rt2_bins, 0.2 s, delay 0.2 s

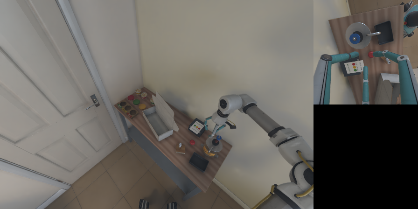R 562 -327 240, 0 1 -100, -17 99 1, 46, tips 0 -29 199, 25 15 199, -25 14 199. Base. Camera 115 -2 974, 68 5 -74, 8 -100 0

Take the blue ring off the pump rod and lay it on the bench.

0 124 118 115 128 128 128 188 128 128 128 128 128 128 128 128 128 128 128 128
